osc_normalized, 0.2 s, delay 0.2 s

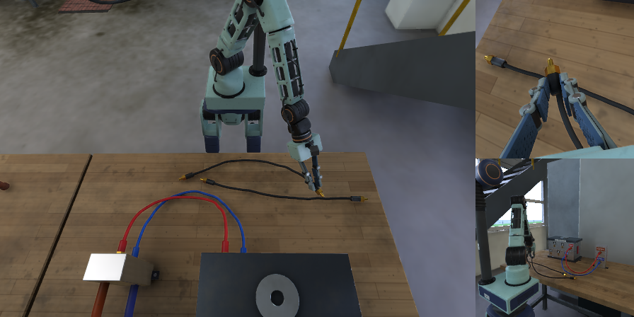R 495 334 92, 51 34 -79, 55 -84 0, 19. Base. Camera 873 88 865, -53 -4 -85, -3 100 -3

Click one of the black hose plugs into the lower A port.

[0.199, -0.214, -0.021, 0.006, 0.005, -0.211, 1.00, 0.000, 0.000, 0.000]
